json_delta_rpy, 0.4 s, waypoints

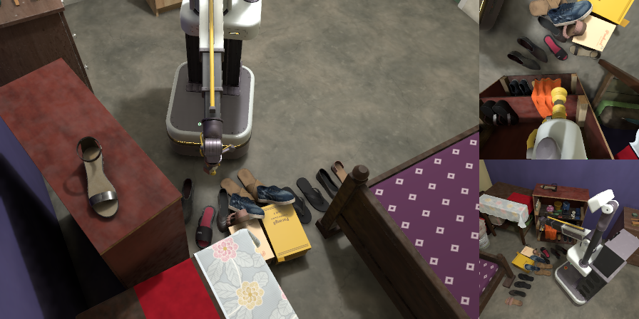R 708 75 613, 0 0 -100, 56 83 0, 40. Camera 1530 157 2079, -52 1 -85, -7 100 6

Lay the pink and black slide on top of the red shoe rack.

{"arm": {"position": {"x": -8.8, "y": -35.4, "z": -144.9}, "rotation": {"roll": 0.0, "pitch": 0.0, "yaw": -0.7}}}
